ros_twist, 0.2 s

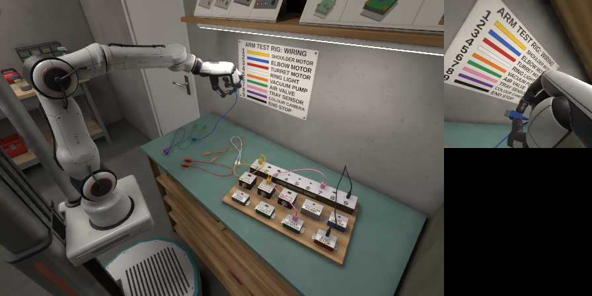R 702 65 329, 35 -20 -91, 87 -30 40, 1, tips 24 51 154, 26 81 155, 9 64 89, -14 60 80, -31 60 72. Base. Camera 193 -718 731, 38 70 -60, 85 -52 -7

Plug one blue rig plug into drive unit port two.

twist: {linear: {x: -0.011, y: -0.002, z: 0.007}, angular: {x: 0.00, y: 0.00, z: 0.00}}
gripper: {position: 0.001}
thumb: {thumb_x: 0.000, thumb_y: 0.000, thumb_z: 0.000}
index: {index_x: 0.000, index_y: 0.000, index_z: 0.000}
middle: {middle_x: 0.000, middle_y: 0.000, middle_z: 0.000}
ring: {ring_x: 0.000, ring_y: 0.000, ring_z: 0.000}
little: {little_x: 0.000, little_y: 0.000, little_z: 0.000}
cmd_vel: {linear: {x: 0.022, y: 0.002}, angular: {z: 0.00}}
